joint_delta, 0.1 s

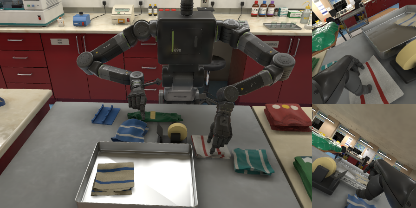R joints 27 62 -59 134 -33 -58 94, 454 -197 912, 70 14 -70, 71 0 70, 37, tips 15 11 124, 15 82 126, 6 44 74, -10 40 66, -21 39 59. L joints 74 38 -92 100 38 -54 84, 534 86 818, 1 -26 -96, -100 0 -1, 36, tips 15 -12 124, 14 -82 126, 6 -44 74, -10 -40 66, -22 -39 59. Torso joints 275. Base. Camera 1394 -111 1520, -86 -3 -51, -3 100 0

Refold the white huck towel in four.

R500500500500500500499501t500500500i500500500m500500499r500500500l500500499 L487520502552481474523493t500493499i501504499m500500499r500500500l501500499
